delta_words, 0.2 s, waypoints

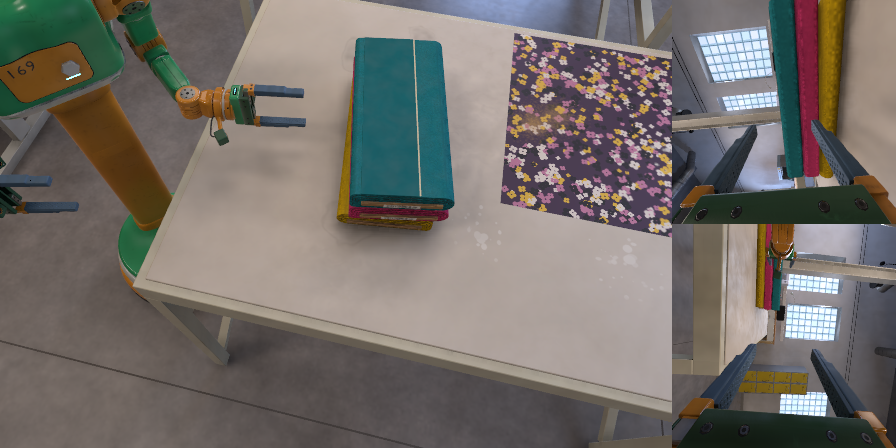R -502 748 447, 100 -5 -1, -5 -100 -1, 80. L -68 762 668, 100 0 -5, 0 100 1, 80. Camera 1672, 1 89 46, 100 -1 0

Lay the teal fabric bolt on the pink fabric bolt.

R tipaway 0 L left 17 up 4 away 2 tipright 1
